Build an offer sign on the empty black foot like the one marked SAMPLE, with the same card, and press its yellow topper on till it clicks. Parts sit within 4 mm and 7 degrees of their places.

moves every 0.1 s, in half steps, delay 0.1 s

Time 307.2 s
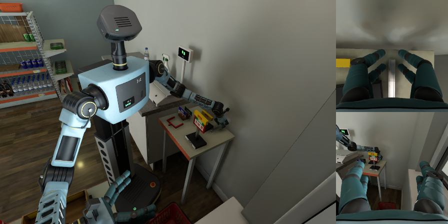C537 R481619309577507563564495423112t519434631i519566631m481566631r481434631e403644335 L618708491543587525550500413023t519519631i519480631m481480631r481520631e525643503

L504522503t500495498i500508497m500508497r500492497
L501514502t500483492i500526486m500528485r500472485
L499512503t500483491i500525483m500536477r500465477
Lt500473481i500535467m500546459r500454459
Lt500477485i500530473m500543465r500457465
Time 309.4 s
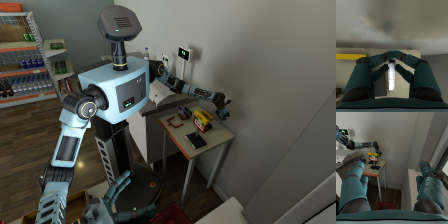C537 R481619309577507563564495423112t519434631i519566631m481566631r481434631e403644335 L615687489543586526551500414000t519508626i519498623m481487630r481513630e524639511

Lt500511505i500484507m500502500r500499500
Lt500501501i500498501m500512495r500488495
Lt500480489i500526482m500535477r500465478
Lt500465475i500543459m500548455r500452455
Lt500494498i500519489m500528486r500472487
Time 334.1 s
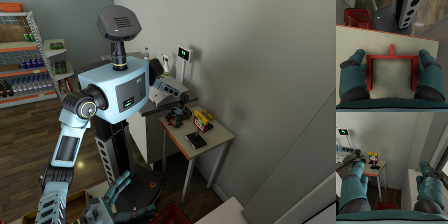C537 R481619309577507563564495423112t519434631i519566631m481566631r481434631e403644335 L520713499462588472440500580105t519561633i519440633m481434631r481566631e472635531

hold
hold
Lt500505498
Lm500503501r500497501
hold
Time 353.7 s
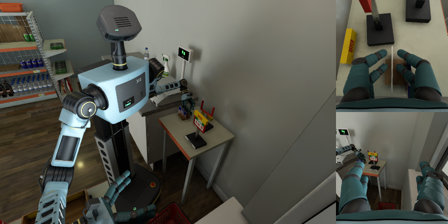C537 R481619309577507563564495423112t519434631i519566631m481566631r481434631e403644335 L555695520531576444413500451028t519523632i519479631m481486631r481514631e472651512

Li500486500
Lm500519488r500481488
Lm500521487r500479487
hold
hold
hold
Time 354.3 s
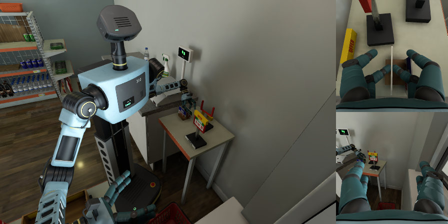C537 R481619309577507563564495423112t519434631i519566631m481566631r481434631e403644335 L555695520531576444413500451060t519538631i519462631m481493628r481506628e472651513

L498482501
L498464501
L498452501
L498452501
L498464501
L500480500500500500500
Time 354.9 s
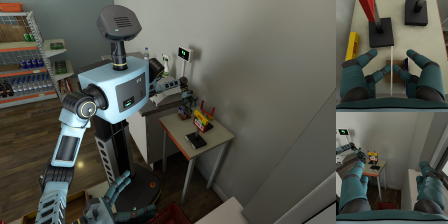C537 R481619309577507563564495423112t519434631i519566631m481566631r481434631e403644335 L555689520531577444413500451060t519538631i519462631m481493628r481506628e472650514

hold
hold
hold
L503476496
L507452492500498500500
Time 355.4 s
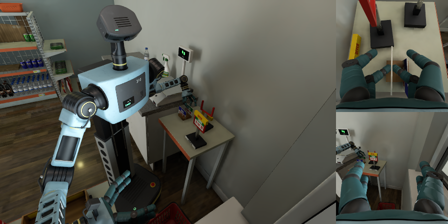C537 R481619309577507563564495423112t519434631i519566631m481566631r481434631e403644335 L555686520531577444413500451060t519538631i519462631m481493628r481506628e472650514

L512416483499496498500
L517392474501492497500
L520376464500490496500e502488519
L524370453499488494500e504482527
L529372440497486493500e512484525
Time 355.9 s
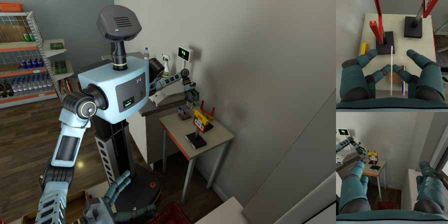C537 R481619309577507563564495423112t519434631i519566631m481566631r481434631e403644335 L559669516535577446415502447060t519538631i519462631m481493628r481506628e472649516

L534378428497486493500
L548388419497488495500
L562398417497490499500
L581410424499496503500
L593422435498500505500
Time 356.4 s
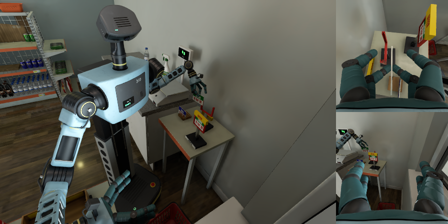C537 R481619309577507563564495423112t519434631i519566631m481566631r481434631e403644335 L568647501541575449420504441060t519538631i519462631m481493628r481506628e479646521

L591444454498502505500
L581466470498502505500
L558496486
L533516495
L513520500500500500500
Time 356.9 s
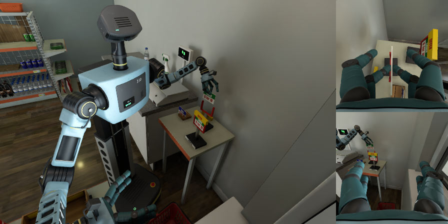C537 R481619309577507563564495423112t519434631i519566631m481566631r481434631e403644335 L584639493537577448419500441060t519538631i519462631m481493628r481506628e500639527

L503514501
hold
hold
hold
hold
hold
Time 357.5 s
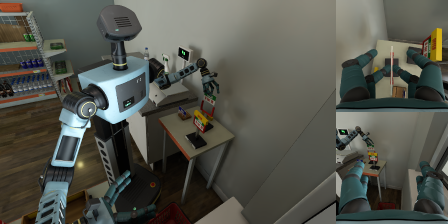C537 R481619309577507563564495423112t519434631i519566631m481566631r481434631e403644335 L585641493538577448419500441060t519538631i519462631m481493628r481506628e499639526

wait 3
L499502498
L498506496501500497500
L498510496
L497514499
L498518501
L498524501
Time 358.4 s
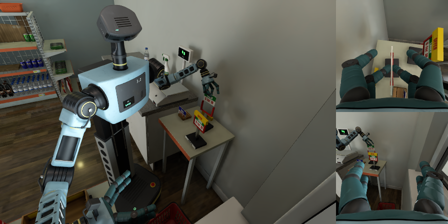C537 R481619309577507563564495423112t519434631i519566631m481566631r481434631e403644335 L585643493538577448419501441060t519538631i519462631m481493628r481506628e498640526

L498538501
L498554501
L496570502
L496580502
L496580502
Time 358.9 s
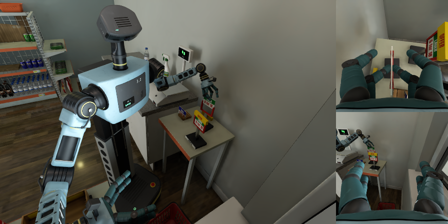C537 R481619309577507563564495423112t519434631i519566631m481566631r481434631e403644335 L585652493538577448419501441060t519538631i519462631m481493628r481506628e494643524

L498570501
L498548501
hold
hold
hold
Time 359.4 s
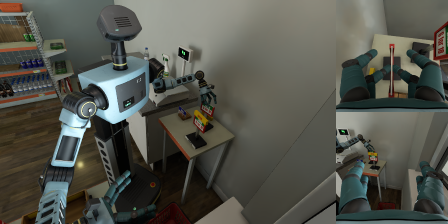C537 R481619309577507563564495423112t519434631i519566631m481566631r481434631e403644335 L585663493538576448419501441060t519538631i519462631m481493628r481506628e491645522

hold
L498498501t500494500i500506500m500498502r500502502
L497492504t500488500i500512500m500493504r500507504
L495478507t500488500i500512500m500493503r500507503
L493462512t500496500i500505500m500497502r500503502
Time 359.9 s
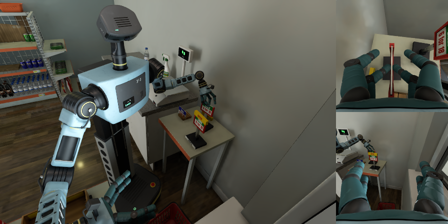C537 R481619309577507563564495423112t519434631i519566631m481566631r481434631e403644335 L585663493538577448419501441045t519530632i519469631m481489630r481510630e491645522

L496446520t500495500i500507500m500489501r500512501
L501442530502502499500i500505500m500490500r500511500
L512448552505504497500
L520462575509504496500
L521492594513504494500
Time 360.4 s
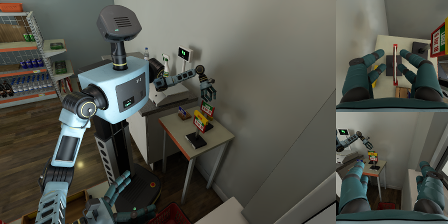C537 R481619309577507563564495423112t519434631i519566631m481566631r481434631e403644335 L586653500538577450418503443030t519523631i519477631m481478631r481522631e495642525

L513522607513504494500
L504558605511506495500
L496586597510506497500
L497610581506506499500
L501626568505506502500
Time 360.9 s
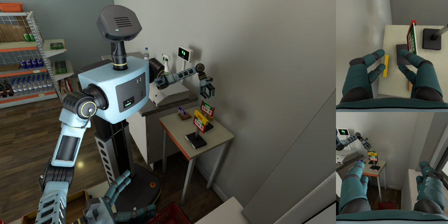C537 R481619309577507563564495423112t519434631i519566631m481566631r481434631e403644335 L587663519539579453416509446030t519523631i519477631m481477631r481523631e495640527

L512634552504508503500
L522638541504508503500
L531636527501506502500
L535630519501506502500
L530610508503504501500
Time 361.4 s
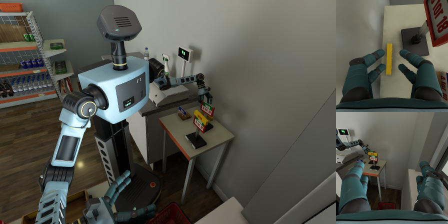C537 R481619309577507563564495423112t519434631i519566631m481566631r481434631e403644335 L592689527535580451413507451030t519523631i519477631m481477631r481523631e503640524

L521584501
L510552497
hold
hold
hold
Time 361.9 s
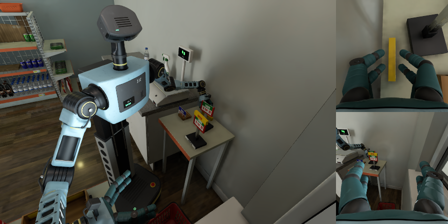C537 R481619309577507563564495423112t519434631i519566631m481566631r481434631e403644335 L595700527534581452413508452030t519523631i519477631m481477631r481523631e509640521

hold
hold
L501516497
L501532493
L503544492
L505546491
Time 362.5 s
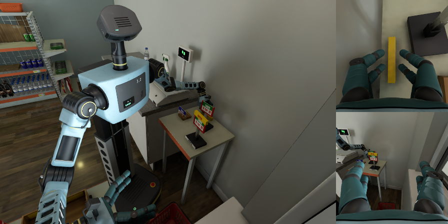C537 R481619309577507563564495423112t519434631i519566631m481566631r481434631e403644335 L595703527534581452413508452030t519523631i519477631m481477631r481523631e510640521

L503540492
L502530495
hold
hold
hold
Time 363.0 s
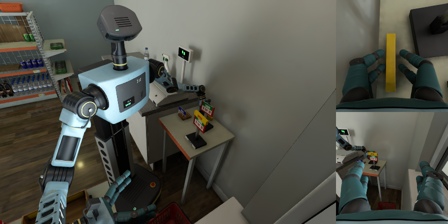C537 R481619309577507563564495423112t519434631i519566631m481566631r481434631e403644335 L596710525534581452413508452030t519523631i519477631m481477631r481523631e514641518

hold
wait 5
Lt500484499i500515499m500515500r500486500
Lm500518497r500482497
Li500514499m500519496r500482496
Lt500492499i500511499m500522492r500479493
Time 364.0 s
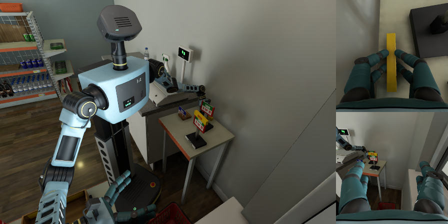C537 R481619309577507563564495423112t519434631i519566631m481566631r481434631e403644335 L596710525534581452413508452006t519511631i519488631m481484632r481516631e514641518

Lt500489498i500514497m500523490r500478491
Lt500487496i500518494
Lt499487496i500520492r500478490
Lt499487494i500523488
Lt498487492
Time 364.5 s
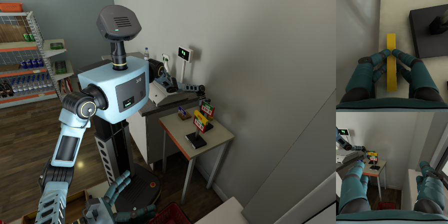C537 R481619309577507563564495423112t519434631i519566631m481566631r481434631e403644335 L596710526534580451413508452002t519507632i519489633m481485632r481515632e514641518

hold
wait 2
L497502499
hold
L497492499
L497474499
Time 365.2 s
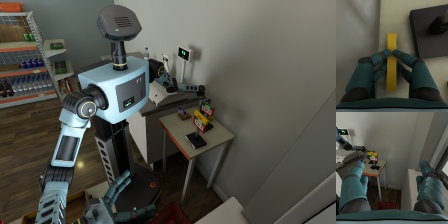C537 R481619309577507563564495423112t519434631i519566631m481566631r481434631e403644335 L596710525534580451413508452002t518509631i519490632m481485632r481515632e514641518

L498456501
L498446501
L498452501
L497468499
hold
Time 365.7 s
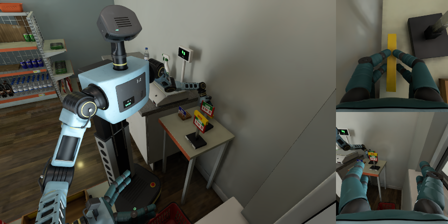C537 R481619309577507563564495423112t519434631i519566631m481566631r481434631e403644335 L596702525534581452413508452002t518509631i519490632m481485632r481515632e510641520

hold
hold
hold
L488476503e482496513
L479450503498498501500e464496522
L466412503496496500500
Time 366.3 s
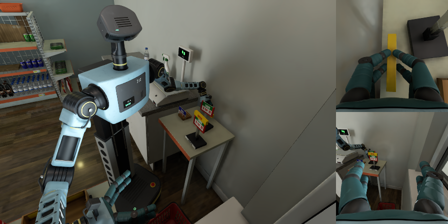C537 R481619309577507563564495423112t519434631i519566631m481566631r481434631e403644335 L596700525534581452413508452002t518509631i519490632m481485632r481515632e507640522

L457384498491494500500
L455366490487492502500
L458356482483490501500
L468354466479486503500
L478356453479486503500
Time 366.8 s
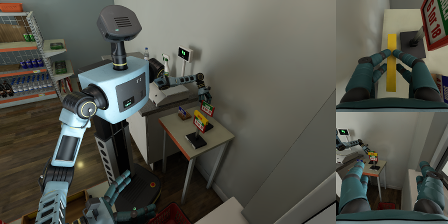C537 R481619309577507563564495423112t519434631i519566631m481566631r481434631e403644335 L589679525536578449415505447002t518509631i519490632m481485632r481515632e498640526

L486362434484486503500
L491374416490488503500
L489394399501492502500
L486418392509498500500
L478456399515502499500
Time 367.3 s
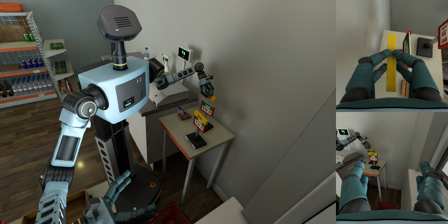C537 R481619309577507563564495423112t519434631i519566631m481566631r481434631e403644335 L586652509540575447421500439002t518509631i519490632m481485632r481515632e495640527

L474490417515504499500
L477522447513502500500
L482536471e477508498
L490532489
hold
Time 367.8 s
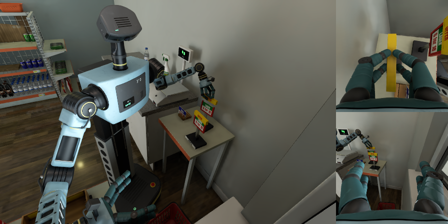C537 R481619309577507563564495423112t519434631i519566631m481566631r481434631e403644335 L582652496539580455420505440002t518509631i519490632m481485632r481515632e492641526

hold
hold
hold
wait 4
L496506502499500498500
L496512502499502498500
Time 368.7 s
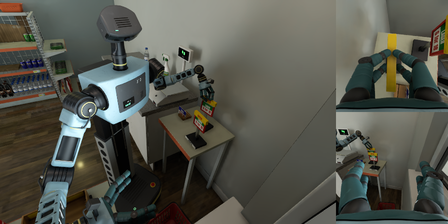C537 R481619309577507563564495423112t519434631i519566631m481566631r481434631e403644335 L582654496539580454420505440002t518509631i519490632m481485632r481515632e491642526

L496518502
L496518502
L498520501499500498500
L498520501
L498524501
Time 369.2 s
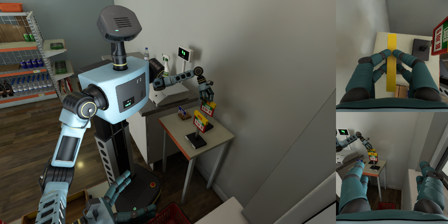C537 R481619309577507563564495423112t519434631i519566631m481566631r481434631e403644335 L582658496540579454419506441002t518509631i519490632m481485632r481515632e490643525

L496524502
L497530504
L499536503
Lt500497499i500505497
L504532505t500496499i500508495
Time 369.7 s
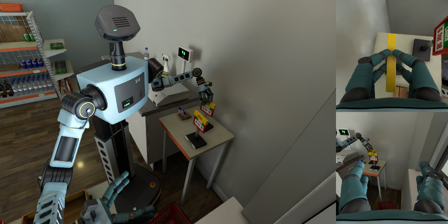C537 R480619308577507563564495423112t519434631i519566631m481566631r481434631e403644335 L581658496542578453420508441002t519508631i519490632m481484632r481515632e488643524

L506520504t500495499i500511493
L506506504t499494499i500515492
L506496504t499493499i500519490
L505488502t498493498i500522489
L503486501
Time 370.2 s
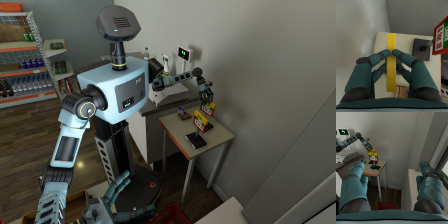C537 R481619309577507563564495423112t519434631i519566631m481566631r481434631e403644335 L582658496540579453419506441002t519508632i519489631m481484632r481515632e489643525

L500486500
hold
hold
L496496502
hold
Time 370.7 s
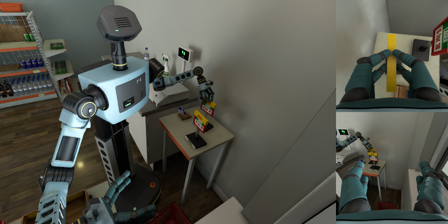C537 R481619309577507563564495423112t519434631i519566631m481566631r481434631e403644335 L582657496540579453419506441002t518509632i519490631m481485632r481515632e490643525

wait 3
L496498502
hold
hold
L496504502
L496508502
L496510502
L498508501
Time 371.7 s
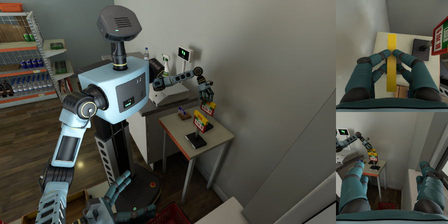C537 R481619309577507563564495423112t519434631i519566631m481566631r481434631e403644335 L582658496540579453419506441002t518509632i519490631m481485632r481515632e489643525

hold
L499502503
hold
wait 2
L499500503t500499499i500502500m500512496r500489496
L497494504t500501500i500501500m500499500r500499500
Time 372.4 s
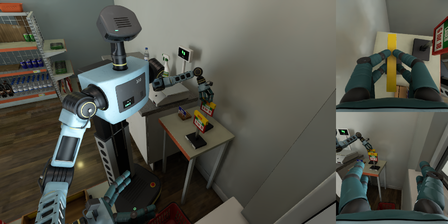C537 R481619309577507563564495423112t519434631i519566631m481566631r481434631e403644335 L582658496540579453419506441002t518509632i519490631m481485632r481515632e489643525

L495478504t500502500i500498500m500498500r500502500
L492460506t500505501i500495500m500496500r500504500
L488444508t500513500i500489500m500491499r500509499
L483438510499500498500t500523499i500478500m500480499r500520499
L467446514494498496500m500485499r500515499
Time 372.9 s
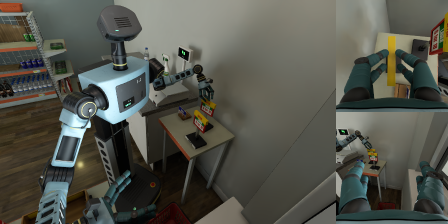C537 R481619309577507563564495423112t519434631i519566631m481566631r481434631e403644335 L581651498540579454420506441025t518521632i519480631m481475632r481525632e490642526

L445460520488496493500t500512499m500492499r500509499
L413472526480492490500r500502499
L388476536476490487500
L378470541476490492500
L378466543480494496500e398502471
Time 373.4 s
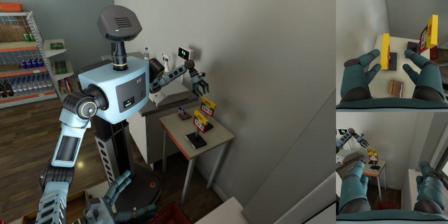C537 R481619309577507563564495423112t519434631i519566631m481566631r481434631e403644335 L567644502547571448423504437050t518533631i519467631m481467631r481533631e481646522

L396466538e412480493
L420474532492500502500e430474502
L450484521496500502500
hold
L491496504
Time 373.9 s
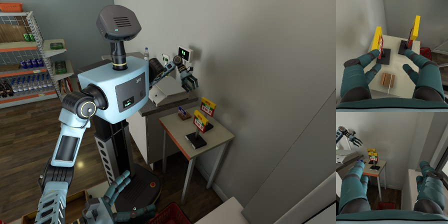C537 R481619309577507563564495423112t519434631i519566631m481566631r481434631e403644335 L550639508549567444424501435050t518533631i519467631m481467631r481533631e463644518

hold
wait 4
L501502502
hold
hold
hold
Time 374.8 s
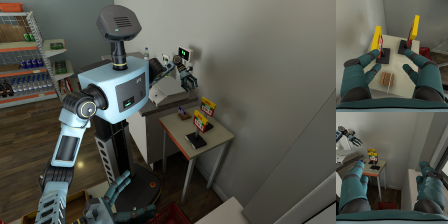C537 R481619309577507563564495423112t519434631i519566631m481566631r481434631e403644335 L550639508548567444424500435050t518533631i519467631m481467631r481533631e463644519

hold
hold
hold
hold
hold
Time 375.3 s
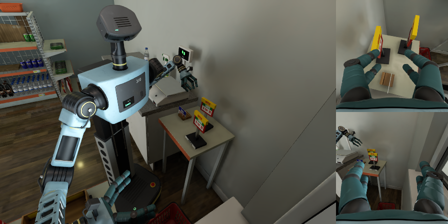C537 R481619309577507563564495423112t519434631i519566631m481566631r481434631e403644335 L550639508548567444424500435050t518533631i519467631m481467631r481533631e463644519

hold
hold
hold
hold
hold
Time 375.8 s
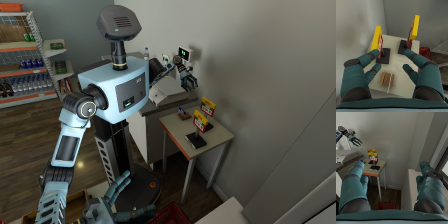C537 R481619309577507563564495423112t519434631i519566631m481566631r481434631e403644335 L550639508548567444424500435050t518533631i519467631m481467631r481533631e463644519

done
